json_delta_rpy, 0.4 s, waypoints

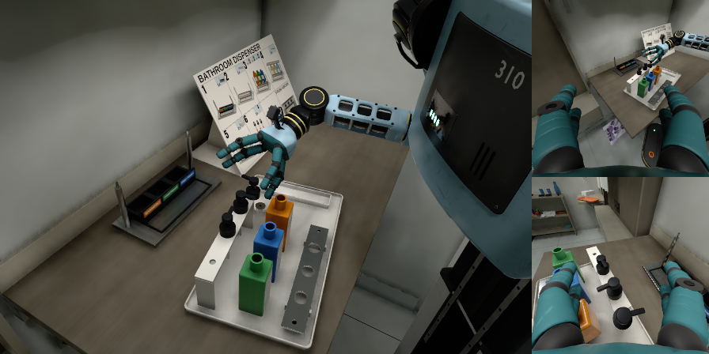R 349 -260 1039, 70 59 -40, 65 -76 1, 112, tips 19 -66 131, 19 66 131, -19 66 131, -19 -66 131. L 324 284 1237, 37 -85 -36, -93 -37 -8, 112, tips 19 66 131, 19 -66 131, -19 -66 131, -19 66 131. Base. Camera 374 332 1506, -9 -77 -63, -100 7 5

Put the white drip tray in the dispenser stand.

{"right": {"position": {"x": -46.3, "y": -40.6, "z": -16.9}, "rotation": {"roll": 1.5, "pitch": 4.2, "yaw": -7.7}, "thumb": {"thumb_x": 0.0, "thumb_y": 0.1, "thumb_z": 0.1}, "index": {"index_x": 0.0, "index_y": -0.2, "index_z": 0.1}, "middle": {"middle_x": 0.0, "middle_y": -0.3, "middle_z": 0.1}, "ring": {"ring_x": 0.0, "ring_y": 0.2, "ring_z": 0.1}}, "left": {"position": {"x": -0.3, "y": 0.5, "z": 0.2}, "rotation": {"roll": 0.0, "pitch": 0.1, "yaw": 0.0}}, "base": {"forward": -0.1, "left": -0.1, "turn_left": 0.0}}
